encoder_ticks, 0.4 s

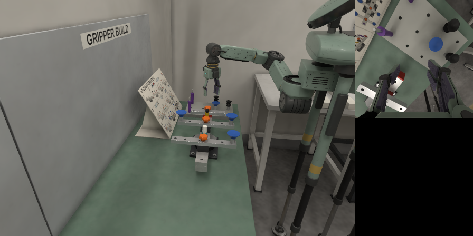R joints 77 106 -74 106 -70 100 77, 650 -164 166, 0 0 -100, -69 -72 0, 66. Torso joints 611. Base. Camera 389 1102 644, 31 -84 -45, -94 -35 -1
2925,3252,1203,3254,1250,3187,2920,66,611,0,0,2048

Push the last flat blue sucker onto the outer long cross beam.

3009,3205,1158,3235,1185,3169,2781,66,610,0,0,2048
